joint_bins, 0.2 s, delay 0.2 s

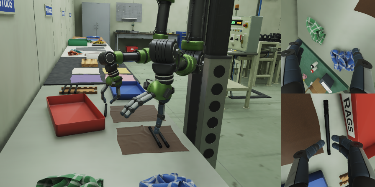R joints -22 -2 92 11 -112 28, 415 -80 882, 27 -2 -96, 96 -6 27, 18, tips 0 -18 145, 12 17 146, -12 17 146. L joints 52 -6 115 -3 -114 -33, 355 510 1003, 53 20 -82, -77 -28 -57, 126, tips 0 75 145, 12 -74 147, -12 -74 147. Torso joints 785. Base. Camera 523 1224 1316, -21 -94 -29, -98 21 4

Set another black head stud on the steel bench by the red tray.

131 135 115 131 128 128 38 128 128 128 128 128 128 128 128 128 128 128 128 128 128 128 255 128 128 128 128 128 128 128 128 128 128 128 128 128
